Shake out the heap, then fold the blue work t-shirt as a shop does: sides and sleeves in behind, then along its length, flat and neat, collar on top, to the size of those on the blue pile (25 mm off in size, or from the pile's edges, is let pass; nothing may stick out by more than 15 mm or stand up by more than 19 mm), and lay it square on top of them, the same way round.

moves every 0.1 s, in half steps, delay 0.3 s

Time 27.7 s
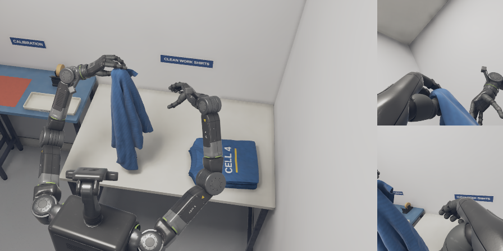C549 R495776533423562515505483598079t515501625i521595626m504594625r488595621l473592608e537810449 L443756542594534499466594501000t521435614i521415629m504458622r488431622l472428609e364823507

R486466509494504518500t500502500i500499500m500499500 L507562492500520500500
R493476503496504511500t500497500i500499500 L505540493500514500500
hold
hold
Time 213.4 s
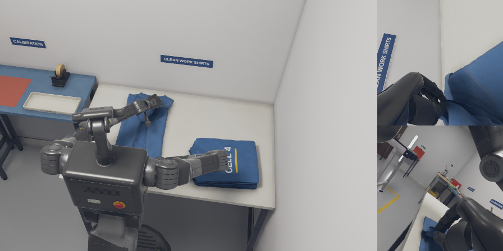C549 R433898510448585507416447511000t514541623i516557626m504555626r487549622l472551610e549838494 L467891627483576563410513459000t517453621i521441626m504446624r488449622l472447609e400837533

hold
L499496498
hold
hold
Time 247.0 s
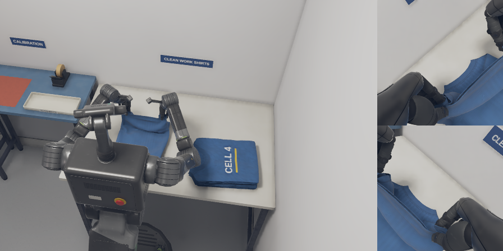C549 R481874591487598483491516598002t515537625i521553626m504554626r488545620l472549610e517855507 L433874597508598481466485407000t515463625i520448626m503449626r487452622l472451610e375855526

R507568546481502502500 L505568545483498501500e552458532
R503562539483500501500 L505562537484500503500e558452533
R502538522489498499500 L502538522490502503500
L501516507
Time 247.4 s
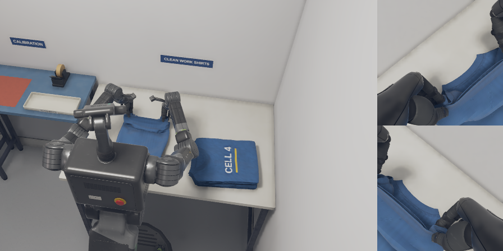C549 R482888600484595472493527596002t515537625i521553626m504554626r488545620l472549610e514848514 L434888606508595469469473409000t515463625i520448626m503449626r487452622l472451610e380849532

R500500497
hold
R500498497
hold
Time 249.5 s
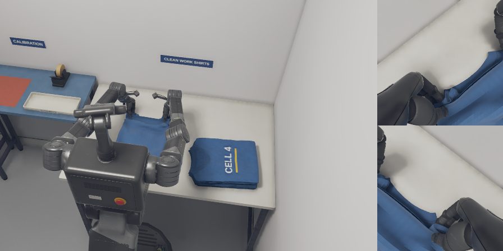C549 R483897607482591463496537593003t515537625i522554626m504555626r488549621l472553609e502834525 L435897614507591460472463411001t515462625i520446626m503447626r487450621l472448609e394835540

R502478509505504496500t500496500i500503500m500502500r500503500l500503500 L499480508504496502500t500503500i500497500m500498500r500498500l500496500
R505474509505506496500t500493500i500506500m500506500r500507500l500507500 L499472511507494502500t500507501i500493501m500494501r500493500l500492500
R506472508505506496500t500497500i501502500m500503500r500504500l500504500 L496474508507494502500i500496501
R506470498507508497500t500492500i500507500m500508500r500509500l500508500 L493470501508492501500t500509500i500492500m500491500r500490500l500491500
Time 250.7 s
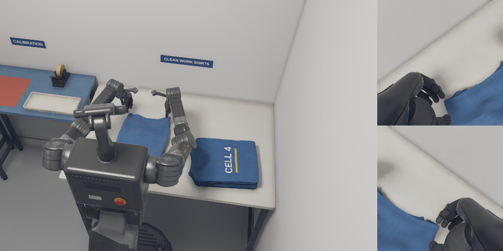C549 R487886608486596476507525597035t515522624i521572625m504572625r487572622l472574610e511842519 L431887616508596473482475405031t515476625i521430625m504430625r487430621l472427609e384842536

hold
hold
R498510507494498499500t500502500i500499500m500498500r500498500l500499500 L505510509494500502500t500499500i500502500m500502500r500501500l500502500
R497522518487498497500t500504500i500497500m500497500r500497500l500497500 L507524518489500506500t500497500i500503500m500503500r500503500
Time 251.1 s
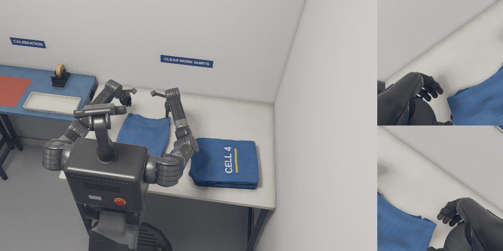C549 R488884606487597481511521597055t515512624i521581625m504582625r487583622l472583609e513844517 L429883614507597478485479403054t515488625i521418625m504418625r487418621l472416609e381845535

R495532525485498497500t500505500i500498500m500499500r500497500 L512532524485502507500t500494500i500502500m500501500l500503500
R495532525485498497500t500510499i500495500m500498499r500497500 L510534522487502506500t501490499i500503500m500501499r500503500
R496534514490498498500t500501500i500499500m500499500 L507534515491502505500t500498500i500501500m500501500
R498534504493500498500t500505500i500497500m500497500l500499500 L501536504494500502500t500495500i500504500m500504500l500501500
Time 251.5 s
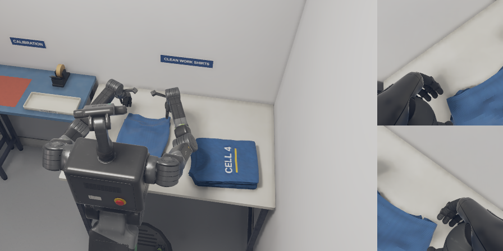C549 R487886608488597477510524596052t515513624i521580625m504580625r487581622l472583609e511842520 L430886615506597474486476404052t515487625i521420625m504419626r487419621l472418609e384842537

R500538497494500499500t500497501i500500501 L499536498496500501500t500504500i500501500m500502500
R500532497496500501500i500499500r500499500l500498500 L500532497496500501500t500502500i500501500m500502500r500501500l500502500
R499522493496500501500 L499522493496500501500t500503500
R499508486497500500500t500499500r500498500 L499508486m499500500r500502500
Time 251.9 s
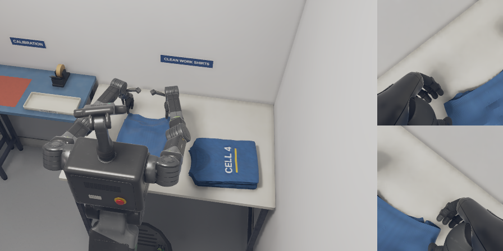C549 R487893611489594469510532594044t515519624i521577625m504578625r487578622l472581609e503834525 L431893619502594467486468406044t515481624i521422625m504421625r487422622l472419609e393834540

R499500480497500500500t500501500m500499500 L496500480497500500500i500501500m500501500
R500498477497500500500t500501500m500500501r500498500l500498500 L497496477t500499500i500502500m500502500l500501500
R498496478497500500500t500505499i500498500m500499500r500495500l500494500 L498496478496500501500t500496500m500501500r500505500l500505500
R498496478496500501500t501510498i500495499m500497499r500495500 L496496480t500498500m500502500r500502500l500501500
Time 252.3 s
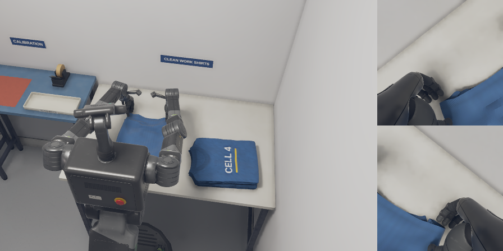C549 R487898611489593466509535593044t515517624i521576625m504577625r487577622l472579609e499831527 L431898618502593464486465407044t515482624i521423625m504423625r487423622l472421609e397832541

R499496480496500501500t501515497i500492499m500495498r500496500e513508494 L496498480496500501500t500496500i500502500r500505500l500505500
R498498481496500501500t501511498m500496499r500497500l500498500e512504496 L498498481496500501500t500492498i500505499m500503499r500504500l500504500
R497498487t500504500i500497500r500497500l500497500e507502499 Lt501491498i500506499m500503499l500505500
Rt499498501m500498500r500496500l500496500 L499498493t500495499i500503500r500503500l500503500
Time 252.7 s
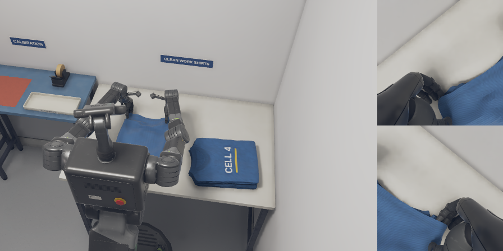C549 R486898608489593464509537593041t515520624i521575625m504576625r487574622l472575609e502836524 L431898615502593462486463408041t515480624i521425625m504424625r487426622l472424609e393836539

Rt499496502i500500501m500499501l500496500 Lt500500501m500501500l500503500
Rt499496501m500499501r500497500 Lt500503501m500501501r500502500
Rl500498500 Lr500502500l501502500
Rm500498500r500498500l500498500 Lm500501500r500502500l501502500
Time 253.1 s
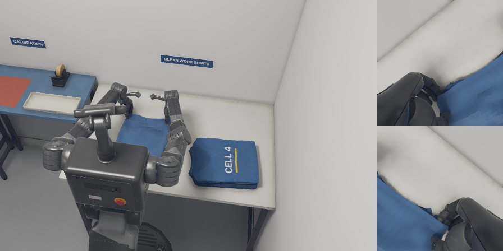C549 R486898605489592462509539592024t516531622i521568624m504572624r487569622l472571609e505837523 L431898612501592460486461409028t516473623i521430624m504427624r487430622l472428609e392838538

Rr500498500 Lm500501500r500502500
Rt500499500m500499500r500499500 Ll500501500
R499494498498500501500t500498501i500501500r500502500l500502500 L500494500t500501500r500499500l500499500
R498492501497500500500 L501492502497502500500t499499500i500503500m500503500l500498500
R500490503497498500500t501505500i500497500m500499500r500499500l500499500 L501490502t500494499m500502499r501500500l500500499
R501492504497498500500t501516496i500491498m500496499 L501492502496502501500t501482496i500509498m500504499r500501500l500501500
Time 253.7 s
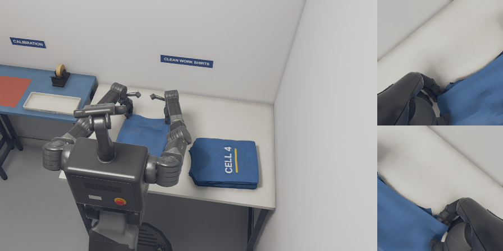C549 R486898605489592462509539592027t515527624i521569625m504569625r487565622l472567609e505837524 L430898612501592460486461409030t516475624i521430625m504429625r487434622l473432609e392838538

R501492504496500501500t500501500i500500501m500500501r500499500l500500501 L501492502497500500500t503472491i500514496m500507498r500502500l500502500
R498492504t499499501i500498501m500496501r500499500l500499500 L503492503497500500500t503475491i499513496m500508498r500503500l500502500
Rt500497501i500501500m500499500r500498500l500497500 L500494500t499511504i500496502m500500501r500502500
R497496497t501513496i500492497m500495498r500497500l500496500 Lt499513505i500495502r500503500l500503500
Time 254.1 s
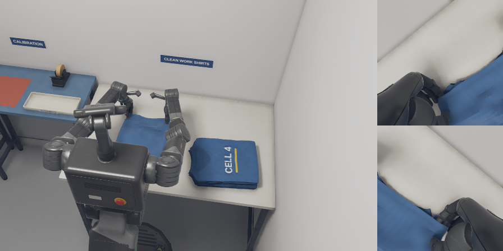C549 R486897606489591460508541591021t516531623i521566625m504568625r487565622l472567609e503834525 L431897613501591459485459410020t515468623i521434625m504432624r488434622l473432609e394835539

Rt500499500i500499499m500499499r500499500l500499500 L499496496t500502502i500502500m500500501r500504500l500504500
Rt500504499i500497500m500498500r500496500l500497500 Lt501484494i500510497m500505499
Rt499495503i500502502r500499500l501500500 L499496498t499504502i500497501m500499501r500501500l500501500
R500496497t500497501i500503501m500501500r500499500l500499500 Lt499509503i500495502m500499501
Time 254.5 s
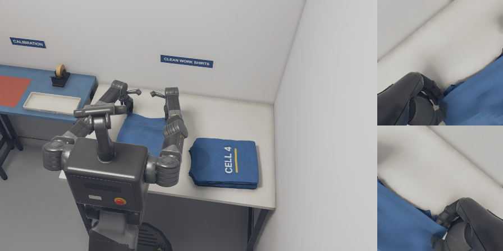C549 R486896607488590459509542590015t515534623i521563624m504565625r487563622l472564609e500830527 L431896614501590457485458411011t516463622i521438625m504435625r487437622l473434609e396832541

Rt501509498i500496499m500497500r500499500l500498500 Lt500502501i500499500m500501500r500502500l500502500
Rt500499500i500498500r500501500l500501500 Lt501488496i500507498m500504499
Rt500506499i500496500m500499500r500498500l500498500 Lt500504501i500499500m500501500r500499500l500501500
Rt499495502i500502501r500499500l500499500 Lt499506502i500500501m500503500r500499500
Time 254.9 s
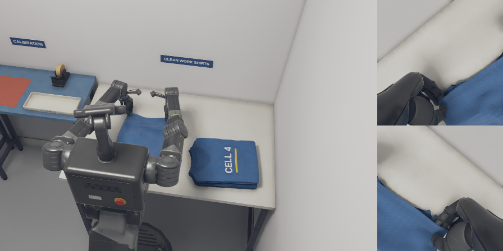C549 R486896607488590459509542590015t515533624i521563625m504564625r487561622l473563609e500830527 L431896614501590457485458410011t515463623i521438625m504436625r487439622l473437609e396832541

R500496497t500499500i501500500m500500501r500497500l500497500 L500496497t500503501i500498501m500500501r500501500l500501500
Rt501507497i500495498m500496499r500496500l500496500 Lt501489497i500505499m500502499
Rt500499500i500498500m500498500r500501500l500501500 Lt500502501i500499501m500500501r500501500l500501500
Rt500502500i500499500r500499500l500499500 Lt500503501i500499500m500501500r500502500l500501500
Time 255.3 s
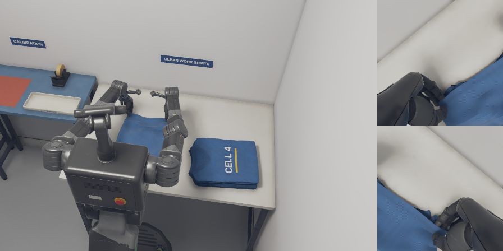C549 R486896607488590459509542590009t515537623i521560625m504562625r487559622l472561609e500830527 L431896614501591457485458410009t515463623i521439625m504439625r487440622l473439609e396832541

Rt500506498i500497499m500499499 Lt500498499i500502499m500502499r500503500l500503500
Rt502517494i499491497m500496498r500498500l500498500 Lt501487495i500508497m500505498r500504500
R500496497t503523490i499488496m500494498r500498500l500498500 L499496498t502480492i500511497m500506498
Rt503520490i499489495m500495498 Lt502480490i499511496m500506498r500501500
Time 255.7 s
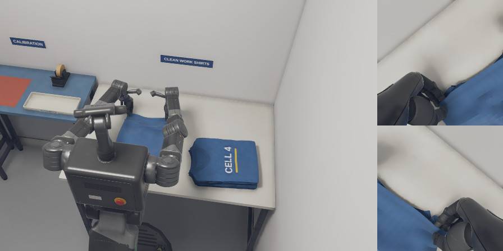C549 R486896607488590459509542590007t515537623i521558625m504560625r487558622l472560609e500830528 L431896614501591457485458410007t515462624i521440625m504440625r487442622l473440609e397831541

R499494498t503519490i499487494m500495498r500498500l500498500 Lt503480490i499512495
R500496497t503518491 L499496496t503480490i499513495m500505498r500501500l500501500
Lt503479490
R502496496503500500500i500486494m501495498 L497496497503500500500l500502500
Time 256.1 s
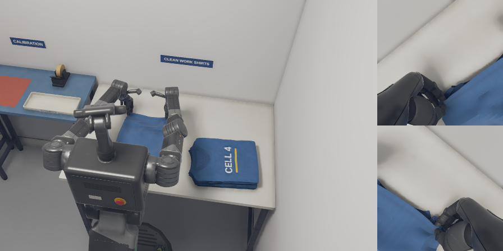C549 R486896607488590459509542590000t515547620i521557624m504557624r487556622l472558609e499829528 L431896615501591458485458410000t515455621i521443624m504445623r487445622l472443609e397831541

R501494492510500500500e539538481 L498496491510498500500i499515494m501505498r500501500
R501492482516502497500 L497492484516498497500t503479489r500501500
R497492474520502496500 L497490477520498496500m501506498l500501500
R497490471526502497500l500499500 L494488474526498497500
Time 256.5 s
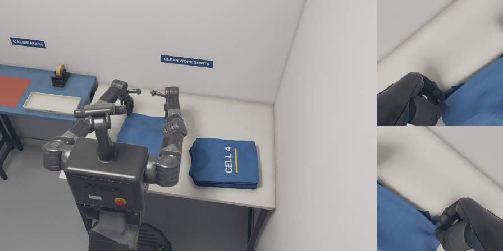C549 R486895608488591459508542591000t515548620i520557624m504557624r487554622l472556609e499829528 L431895615501591458485458410000t515453621i521442625m504445623r488446622l472444609e397831541

R497488471530502496500 L495490471530498496500
R496488470533502496500 L495490471533498496500r500501500e438560455
R496488470533502496500 L497488471532498495500e444548456
R498492478524500498500 L498490478523500497500
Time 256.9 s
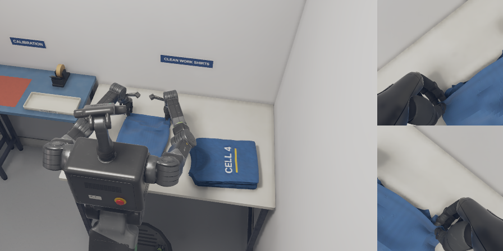C549 R486895605490595469510532594000t516548620i521557624m504557624r487554622l472556609e511842519 L431895613503595468486468406000t516453621i522442625m504445624r488447622l472445609e386844535

hold
hold
hold
hold
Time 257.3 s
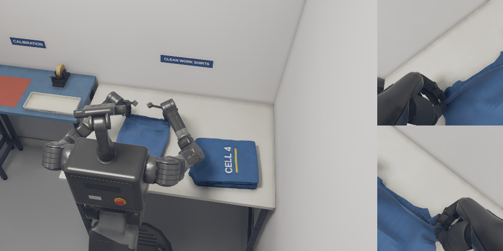C549 R486893600492599492512509599000t516548620i521557624m504557624r487554622l472555609e520852509 L430893608506599490487491401000t516453621i522442625m504446624r488448622l472445609e375854527

hold
hold
hold
hold
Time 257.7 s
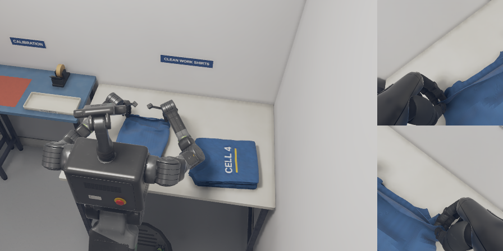C549 R486893601492599493512508599000t516548620i521557624m504557624r487554622l472555609e520852508 L430893608506599490486491401000t516453621i522442625m504446624r488448622l472445609e375854527

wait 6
L500498497502498499500
R500502497512502498500 L498504494513498497500
R499508496523502497500 L497508490525498495500
R499512493533504496500 L496512485533498496500
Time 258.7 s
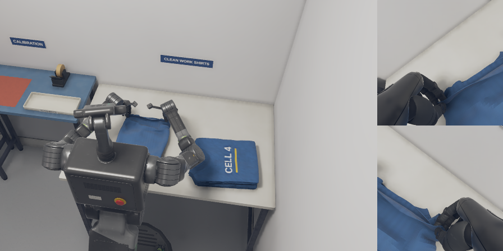C549 R486893600492599493512508599000t516548620i521557624m504557624r487554622l472555609e520852509 L430893608506599490486491401000t516453621i522442625m504446624r488448622l472445609e375854527

R499512493533502496500 L500510484533496496500
R501516492527502496500m500494498 L498516488526496497500
R499520493520502496500 L501520492520498496500
R501520494517502499500i499485495r500499500 L501522494516500497500
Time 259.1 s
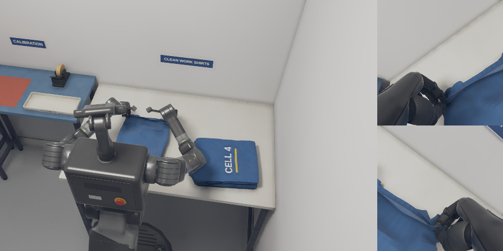C549 R486894601493600502513499599000t516548620i521557624m504557624r487554622l472555609e522856504 L429894607508600501487501401000t516453621i522442625m504445624r488448622l472445609e371859521

R499518496514502499500 L501520494514500499500
R499510498t502511495i499489496m500496498r500501500l500501500 L499510498t502487494i498512496m500504499r500498500l500499500
R500504503t500497501i499498499m500501500r500505500l500505500 L500502503t500501500i498504499m500499500r500495500l500495500
R502498509t500485504i499505500m500505501r500508500l500507500 L501498507t499514503i499497501m500493501r500490500l500494500
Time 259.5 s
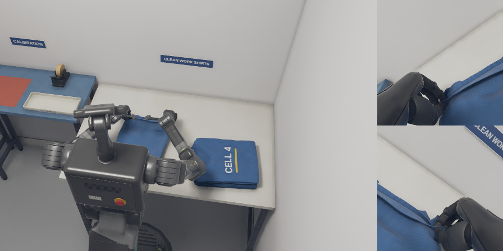C549 R486898600496598520514481597000t515548620i521557624m504556624r487554622l472555609e523861497 L430898606510598518489519403000t516453621i522442625m504445624r488448622l472445609e369864515

R502498509498500501500t500485504i499504500m500504501r500505500 L502498509497500500500t500513503i500499500m500495501r500495500l500495500
R502496509t501480503i500510501m500508501r500508500l500508500 L502496509t500519503i500492501m500490501r500492500l500492500
R501496507497498500500t500487502i500503501m500502501r500503500l500503500 L502496509497500500500t500511501i500497500m500498500r500498500l500496500
R501496507497498500500t500484501i500506500m500506500r500507500l500507500 L501496507t500514500i500493500m500494500r500493500l500493500
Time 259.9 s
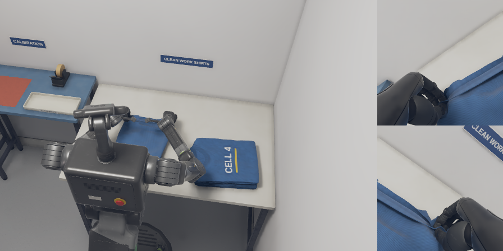C549 R486899601497597524514477596000t515544622i521557625m504558624r487558621l472560609e522862496 L429899607510597522489523403000t515456622i521442625m504444624r488443621l472441609e369865514

R501498507496500501500t499490501i500501500m500502500r500503500l500503500 L499496508497500500500t500508500i500499500m500499500r500498500l500498500
R502498509494500502500t500486500i500507500m500507500r500507500l500508500 L500496510496500501500t500512500i500493500m500493500r500493500l500493500
R500500510491500502500t500492500i500503500m500503500r500502500l500502500 L502498512491500502500t500507500i500497500m500496500r500496500l500496500
R502500512490500500500t500488499i500507500m500507500r500507500l500507500 L502500512490500503500t500511499i500492500m500492500r500492500l500491500
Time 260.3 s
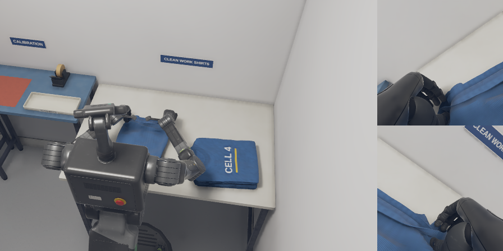C549 R486899603496597522514478597020t515528624i521564626m504564626r487564622l472566609e522860498 L430899608510597520489521403019t515471624i521437626m504437625r487437622l472435609e370864515

R502500512490500500500t500493499i500503500m500503500r500503500l500503500 L500498510488502502500t500505499i500496500m500496500r500496500l500496500
R502500512490498500500t500490499i500508500m500508500r500508500l500508500 L500498510490502500500t500509499i500492500m500492500r500492500l500492500
R500500510490498500500t500494500i500504500m500504500r500504500l500504500 L502498512490502500500t500505500i500495500m500496500r500496500l500496500
R500500510490500500500t499490499i500509500m500509500r500509500l501507500 L502498512490500500500t500510500i500491500m500491500r500491500l500492500
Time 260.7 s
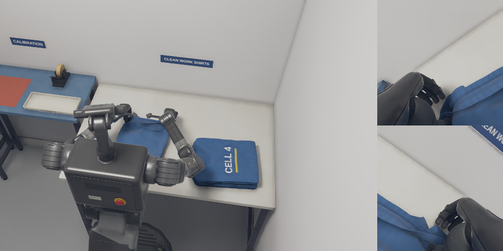C549 R486899605495598517514484598038t515517624i521570625m504570625r487570622l472572609e521858502 L430899611509598516489517402037t515483624i521431625m504430625r487430622l472428609e372862518

R502500512491500502500t500487499i500510500m500510500r500510500l501507500 L502498512491500502500t500512500i500490500m500490500r500490500l500490500
Rt500488499r500509500l501506500 Lr500491500
L501498502497500500500
R499496498500500500500t500498500l500502500 Lt500502500
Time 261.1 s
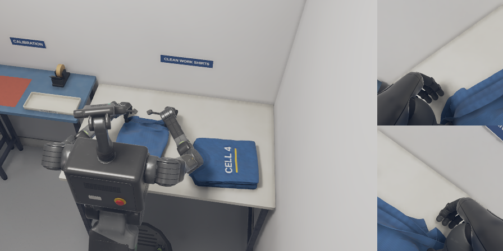C549 R486899607494599511513490599052t515510624i521576626m504576625r487577622l472579610e519855506 L430900613509599509488510401051t515490623i521423626m504424625r487423622l472421609e375859522

Rt500501501l499503500 L500496497500500500500t500499500i500499500
Rt500503501 Lt500497500
Rt500504501 Lt500496500
R500498497t500505501 Lt500495501
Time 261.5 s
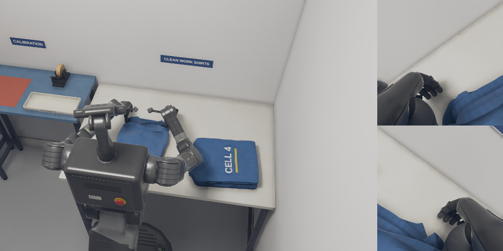C549 R487900608494600507513494599072t515499623i521586626m504586625r487587622l473586610e518854507 L431900614508599506488507401071t515500623i521414626m504414625r487413622l472411609e376858524

Rt500505501 Lt500496501
Rt500505500 Lt500497501
Rt500504500 Lt500498500
Rt499503500
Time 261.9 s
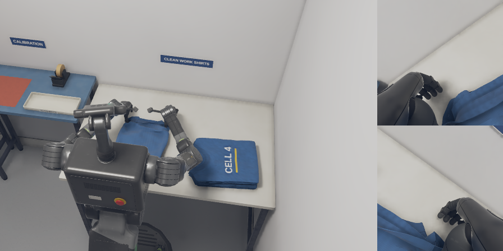C549 R487899608494600507513494599069t515502624i521586626m504586625r487587622l472589609e518854508 L431899614508600506488507401067t515496624i521414626m504414625r487413622l472411609e376858524

Rt499502500
hold
Rt500502500
R499500498497500500500t500501500i500501500m500501500 L499500498497500500500m500499500l500499500
R499504498488498502500 L499502498487502503500
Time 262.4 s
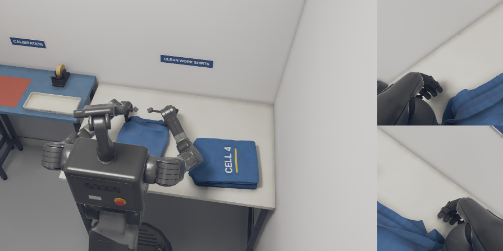C549 R487899608494600507513494599063t515507624i521586626m504586625r487587622l472589609e518854507 L431900614508600506488507401064t515493624i521414626m504414625r487413622l472411609e376858524

R499506498478498502500t500499500i500501500r500501500l500501500 L500506500478502505500t500501500i500499500m500499500r500499500
R502508499474498503500 L501508502473502504500m500499500
R500506497476498502500t500502500r500497500l500497500 L499508498477502503500t500498500i499500500m500501500r500503500l501503500
Rt500506500i500497500m500498500r500494500l500494500 L499502496484502503500t500493500i500503500m500502500r500506500l501506500
R499500493493500501500t500503500m500496500r500497500l500499500 L498498491t500496500m500504500r500503500l500502500
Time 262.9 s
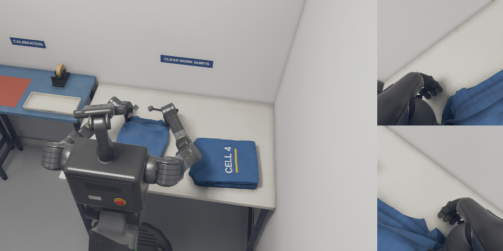C549 R487900608493600498513503599064t515508624i521587626m504587625r487587622l472589609e517852510 L431901614506600496487497401065t515493624i521413626m504413625r487413622l472410609e378855526

R500498490496500501500t500505500m500498500r500497500l500498499 L500496490496500501500t500494500i500503500m500502500r500504500l500503500
R500498490t500501500r500499500l500502499 L499498493497500500500t500486499i500507500m500505500r500504500l500503500
R499498493497500500500t500501500m500499500r500497500l500497499 L499498493497500500500t501476496i500513499m500507499l500505500
R498500494497500500500t500508499i500495499m500496499r500496500l500496500 L499498493497500500500t499500500i500502500m500503500r500503500l500501500
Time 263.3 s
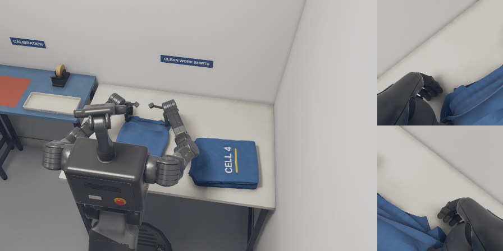C549 R486901607492599488512512599059t515511624i521585626m504585625r487583622l473584610e514849514 L430902613505599487486487402058t515489624i521415626m504415625r487417622l473415609e381852529

R499500493496500501500t500502500i500497500m500496500l500497500 L499498493496500501500i500499500m500503500l500501500
R498498491496500501500t500503500i500495500m500495500r500496500l500496500 L499498493496500501500t499510502i500499500m500503501r500503500l500503500
R499498493496500501500i500495500m500495500r500497500 L499498493496500501500i500503500
R499498493496500501500t500503500i500495500m500495500r500495500l500496500 L499498493494500499500t500497500i500504500m500503500r500504500
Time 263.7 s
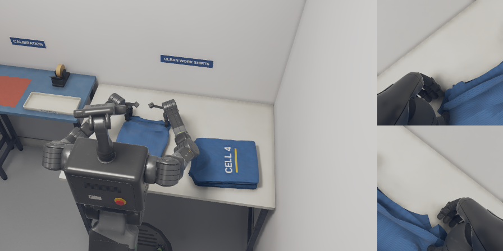C549 R486901606491599485512515598050t515517624i521581625m504582625r487579622l473581609e514849514 L430902611505599484486485402038t515476623i521423625m504421625r487421622l473419609e381852529

R499498493494500499500i500495500m500495500l500497500 L499498493493500501500i500501500m500501500r500506500l500506500
R499498493494500499500t500503500i500495500m500495500r500495500l500495500 L499498493493500501500t501490498i500504499m500503499
R498498494493498501500t500503500i500495500m500495500 L499498493494502502500t502480495i500510498m500506498r500504500l500505500
R499500493494498502500i500495500m500495500r500496500l500495500 L499498493496502501500t503471491i499516497m500509498l500503500
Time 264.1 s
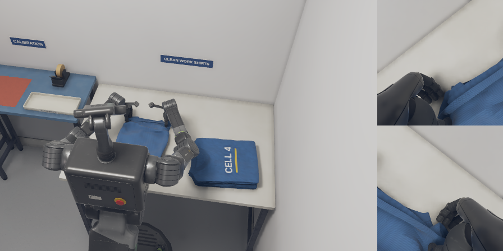C549 R486902605491598483512518598043t515519624i521576625m504576625r487576622l473578609e514848514 L430902611504598481486482403041t515481624i521425625m504424626r487424622l473422609e381852530

R499498493494500502500t500503500i500496500r500497500 L499498493494500499500t502476492i499514497m500508498r500503500l500503500
R499498493493500501500i500495500m500495500r500496500l500496500 L499498493493500501500t501485495i500510498m500508499r500505500l500505500
R499496496493500501500t500503500l500497500 L501498494491500502500i500507498m500507499r500507500l500506500
R499498496493498501500i500495500m500495500r500495500l500496500 L499496496491502502500t501492498i500509498m500506500r500506500l500506500
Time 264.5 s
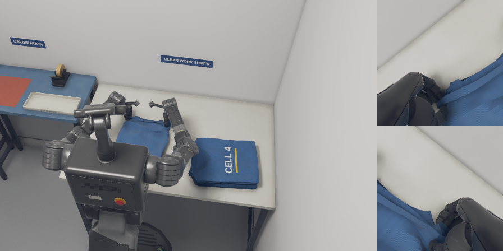C549 R486902603491597478511523597033t515523624i521570625m504570625r487571622l473573609e513847515 L430902609503597477486478403014t517461620i521435624m504430624r487430622l473428609e382851530

R501498494491500502500t499503500 L499498496490500500500t500493498r500505500l500505500
R501498494490500500500i500496500m500496500r500495500l500495500 L499496496490500500500t501491497i500511497m500504500r500504500l500504500
R499496496490500500500t500503500i500497500 L501498494490500500500t500492497m500504499r500504500l500504500
R499496496493498501500t500507500i500495500m500495500r500495500l500495500 L499496496493502501500t501489495i499513496m500505499
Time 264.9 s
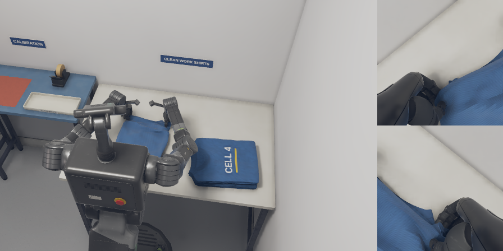C549 R486902602490596473510528596023t516526624i521564625m504564625r487565622l472567609e512846516 L430902608502596471486472405000t517451618i521439624m504439623r487437622l472435609e383849532

R499496496t500505499i500497499m500498499r500495500l500495500 L499496496t501488494i499514495m500505498r500503500l500503500
R501496494t501517495i500490497m501495498r500494500l500494500 L499494496498500501500m501505498
R499494496t503526489i499485494m501492497r500495500l500495500 L499494496t501487494i500515495m501505498
Rt503526489i499485494m500492497 Ll500501500
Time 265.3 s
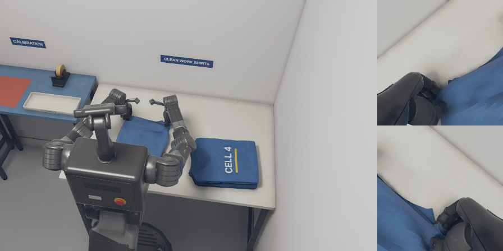C549 R486901602489594468510533594016t515530624i521561626m504561625r487561622l472563609e510844518 L430902608502594466486467407000t517451619i521439624m504441623r487441622l472439609e385847533

R500496497t503522490l500498500 Lr500501500
Rt503523490m500493498r500499500 Lt501486493i499516494m500506498l500502500
Rt503524490i500486495m501492498r500498500l500498500 Lr500501500
R500492497m501492497 L499492496502500499500r500501500
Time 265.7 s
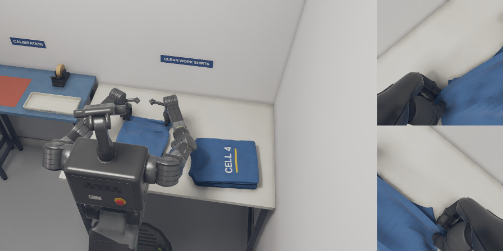C549 R486901601489594467509534594004t515538622i520556624m504557624r487554622l472556609e510844518 L430901607502594465486466407000t517451619i522440625m505442624r487443622l472441609e385847533

R499480493504502499500t503525489i499484494m501491496r500497500l500498500 L498478494506500498500t501485493m500506498r500501500
R498466488509502498500i498484494m500490496l500498500 L499466493509500498500
R499460486512500498500t503526488l500498500 L499460493510500500500i498516494r500501500
R497458487510500500500i498484493r500498500 L498458491510498500500t501485492i498517494m500507497r500501500l500501500e476504496
R498458488510500500500t503527488i498483493m501490496l500498500 L498460491510498500500t501484492e475504497
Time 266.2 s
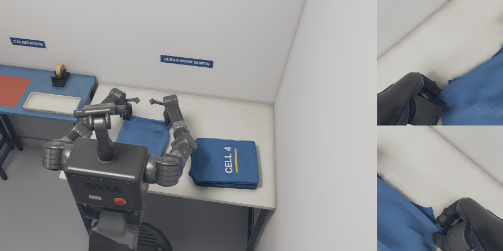C549 R486900601489594467510534594003t516538623i522556625m504557625r487552622l472554609e511844518 L430900607502594466486466407000t517451619i522440625m504442624r487445622l472443609e384847533

R498464491507500499500 L499464493509500498500r500501500e480502498
R501478494504500499500 L499478496l500501500
Rt503528487i497483493m501489496r500499499 L499490498503500500500i499518493m501507497r500501500
R500498497l500499500
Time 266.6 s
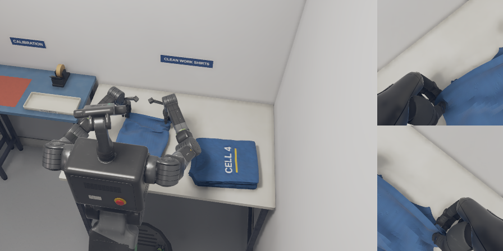C549 R485892599490596475511526596003t515537623i521555625m503556625r487550622l472552609e516847514 L430892606503596473486474404000t517451620i521440625m504443624r487446622l472444609e379849532

Rt503529487r500499500 Lt502483491
Ri499482492r500499500
Rm501489495 L500496497
Rr500499500l500499500
